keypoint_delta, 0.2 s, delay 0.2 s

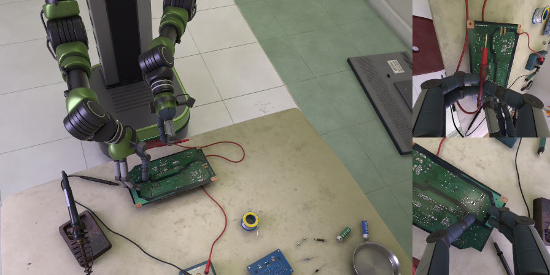R -107 930 462, 34 80 -49, -54 -25 -80, 22, tips 0 -20 145, 12 19 147, -12 19 147. L -32 913 567, 13 81 -57, 24 -58 -78, 3, tips 0 10 128, 12 -10 130, -12 -10 130. Camera 971, 6 84 55, 100 -8 0

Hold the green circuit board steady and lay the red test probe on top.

R501506501502504508493500493t500490502i500500500m500500500 L504517508501453458513455445t500497499i500502499m500503498
